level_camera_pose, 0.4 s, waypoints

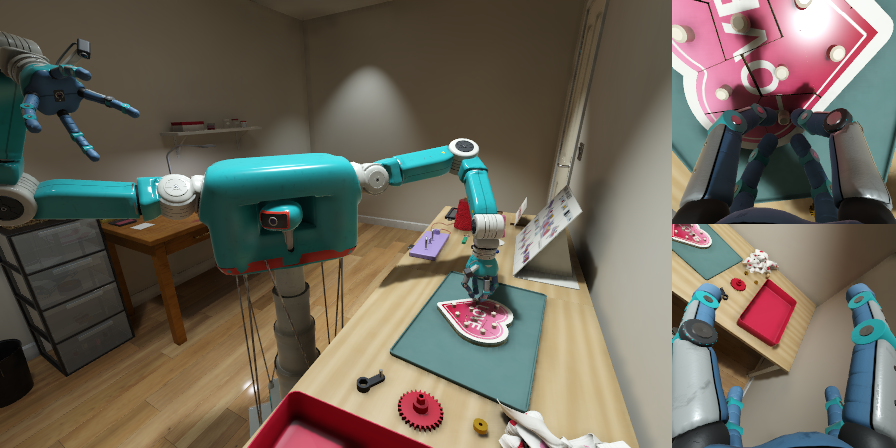R -403 -9 531, 77 53 -36, -49 12 -87, 126, tips 0 -73 123, 72 0 123, 0 72 123, -72 0 123. L 403 515 792, 1 100 0, -100 1 5, 22, tips 0 18 123, 18 0 123, 0 -17 123, -18 0 123. Base. Camera 570, -1 33 94, 100 4 0
R399498383577553464451512413126t500500500i500500500m500500500r500500500 L601629448501600500400501505022t500500500i500500500m500500500r500500500 B500500500

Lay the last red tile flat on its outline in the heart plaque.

L595616440498597477400499505071t500528500i528500500m500472500r473500500
